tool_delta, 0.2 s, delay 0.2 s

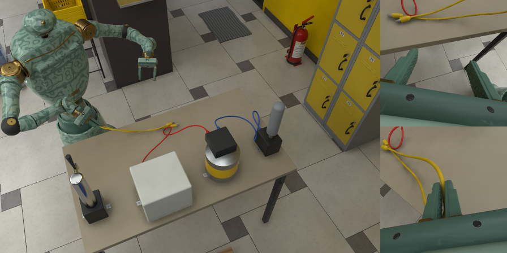R -548 1427 1126, 77 56 -30, -37 0 -93, 6. L -304 1393 1463, -6 57 -82, -100 0 7, 78. Base. Camera 1564, -2 79 62, 100 3 0

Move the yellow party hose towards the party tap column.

R478540498527504482494 L501501500 B500500500
